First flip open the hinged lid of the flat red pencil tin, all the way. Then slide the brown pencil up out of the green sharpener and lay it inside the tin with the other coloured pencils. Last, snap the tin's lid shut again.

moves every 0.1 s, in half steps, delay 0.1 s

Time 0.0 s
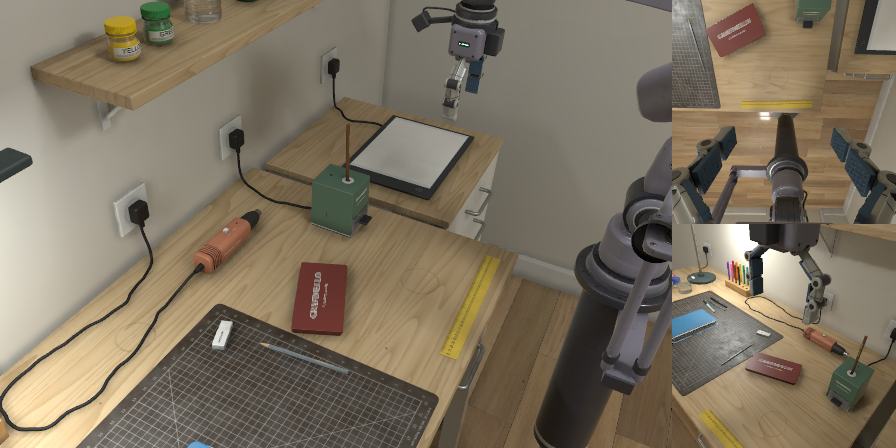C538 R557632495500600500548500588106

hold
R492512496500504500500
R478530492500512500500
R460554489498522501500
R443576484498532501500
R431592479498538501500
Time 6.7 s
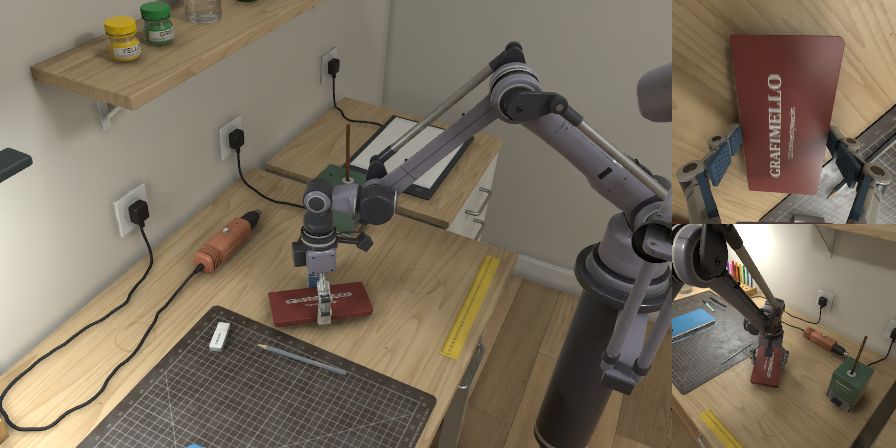C538 R498724471502600494520493402094

R504502507504500502500
R507504512511500504500
R505508509517500505500
R503510503518500503500
R500508500513500503500
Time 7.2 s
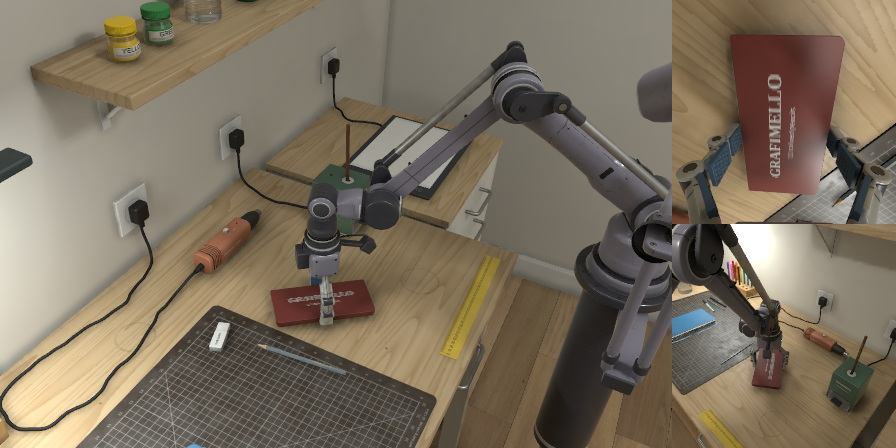C538 R499725473499600505520505402094

hold
hold
R497504497
R495506491500500500500
R494506487497500500500
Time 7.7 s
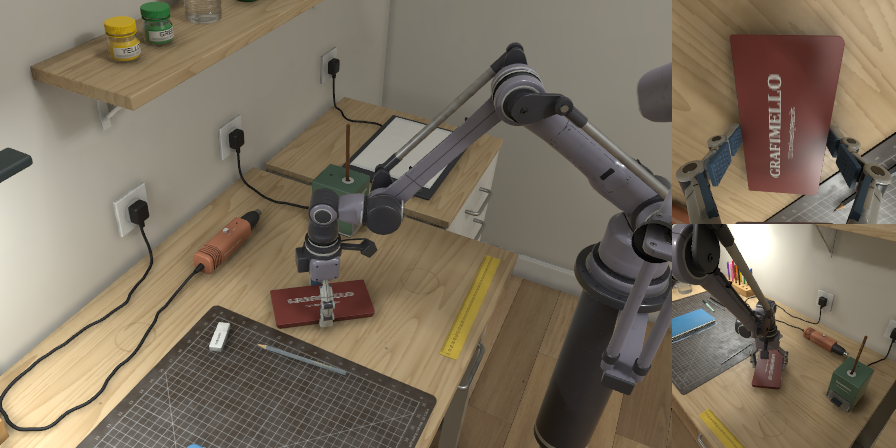C538 R499726472499600506520506402094

R493508485
R493508485494498499500
R494506487492498499500
R496506488489498499500
R496504488486498499500
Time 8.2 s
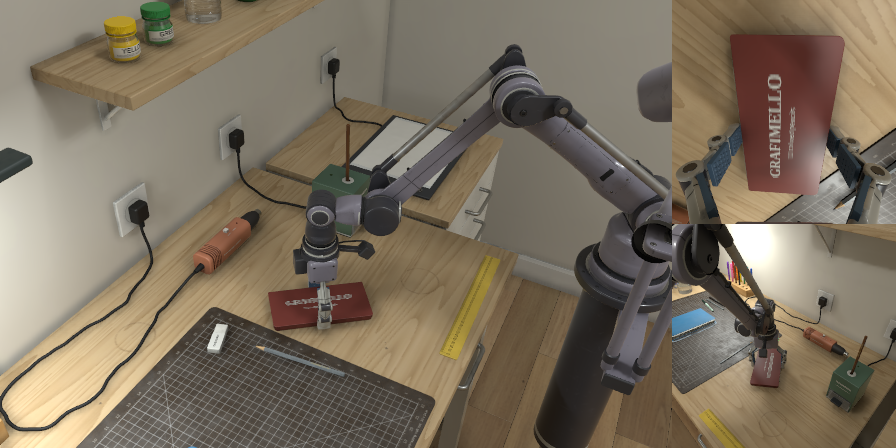C538 R498725471500600504519504402094

R494502489485498497500
R494502489485498497500
R495498491486496499500
R498494494489498499500
R498496494492498499500
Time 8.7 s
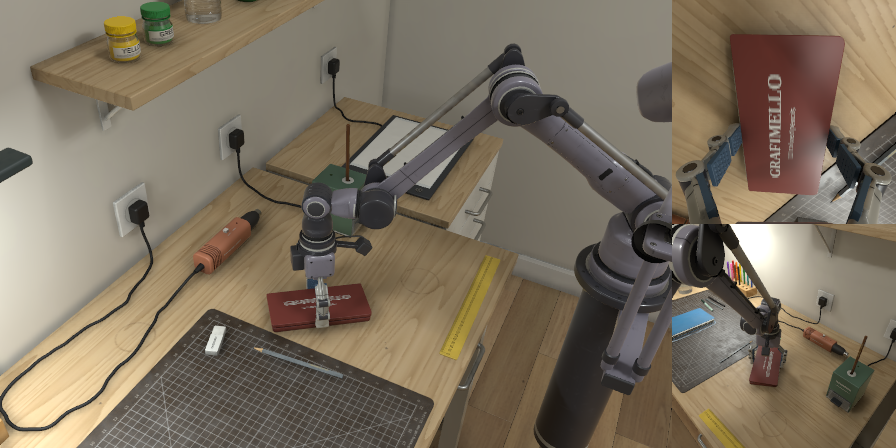C538 R498724470501600495519495402094

hold
R499498496
hold
R500498497498496501500
R504498505497486500500
R509498514497474500500
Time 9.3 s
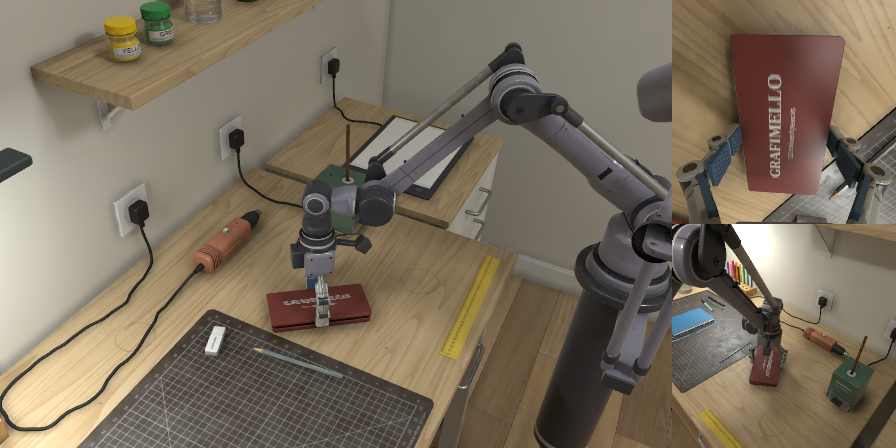C538 R498724470501600493523493403094

R510500515499460498500
R508500509500448500500
R503498503500442500500
R502498499499442498500
R499498496499442498500
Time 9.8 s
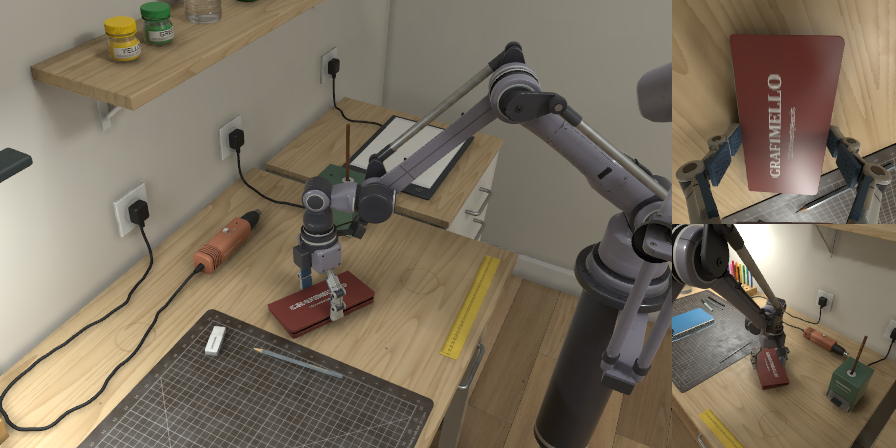C538 R499724472505600494564492423094

R498498494499440498500
R498498494500440500500
R500498497500442500500
R504498502499442498500
R507500505499442498500
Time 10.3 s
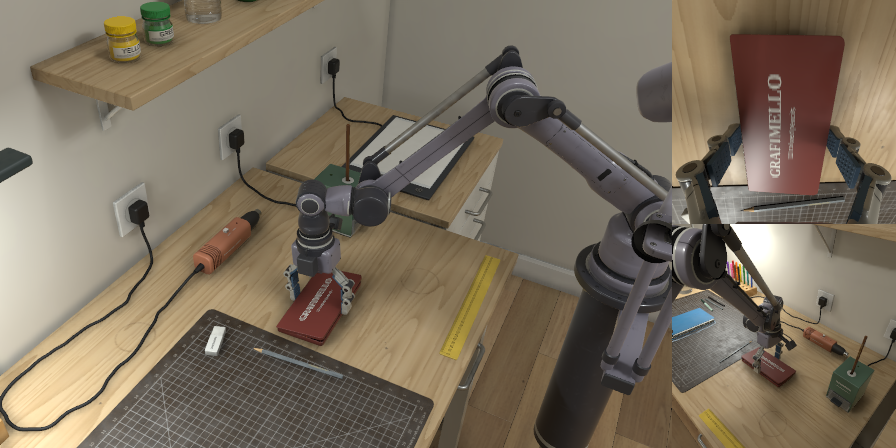C538 R500724472509600498596491474094

R504500505499442498500
R503498500499442498500
R499498496500442500500
R498500491500440500500
R494500487502440499500
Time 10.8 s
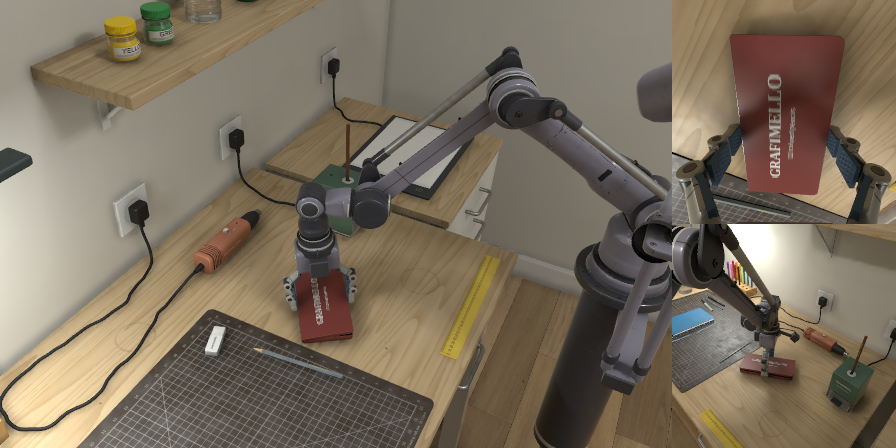C538 R500724471509600503595490528094

R493498482500442497500
R489498478499442498500
R488498473500442500500
R486500470500442500500
R486500470500442500500
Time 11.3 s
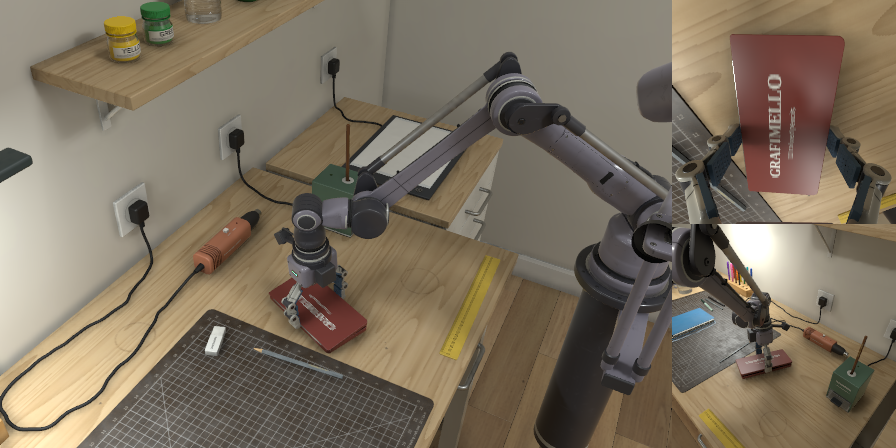C538 R497723465508599508570489570094

R487500475500450500500
R491500479500462500500
R496498488500480500500
hold
R499500498500498500500
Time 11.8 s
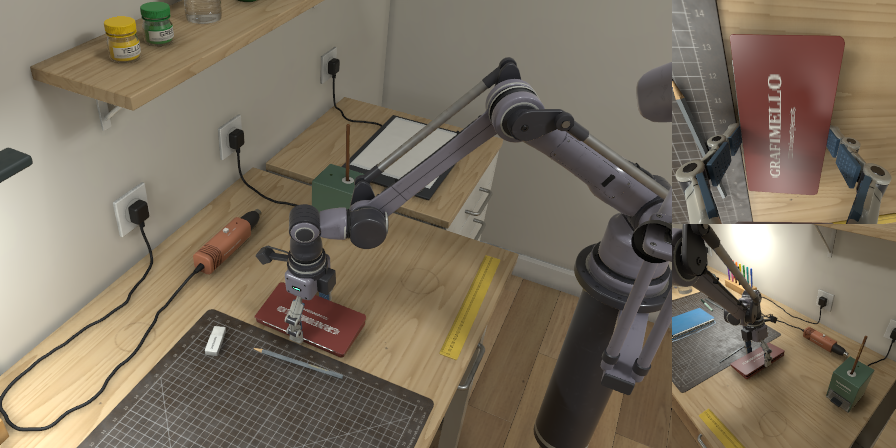C538 R495723460505599510547489587094

R500500500
hold
hold
hold
R500502500500500500509
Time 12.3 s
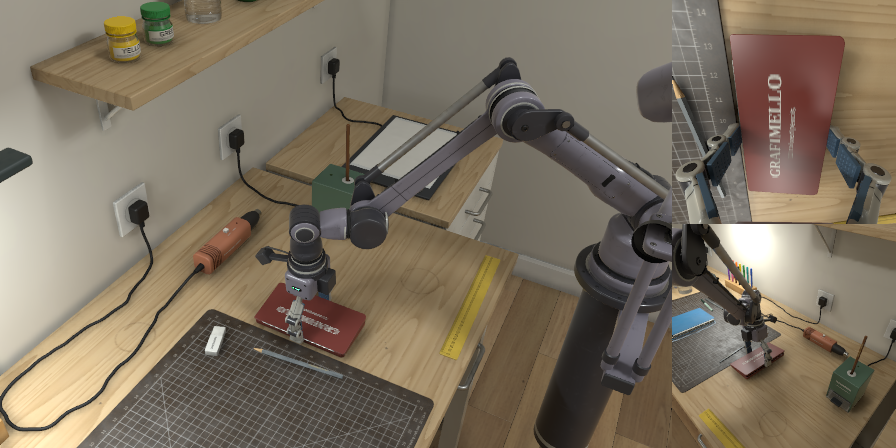C538 R495723460505599510547489588094

R500502500502500499500
R499496496512500493500
R496488493524500485500
R495486491530500483500
R495486491531500485500
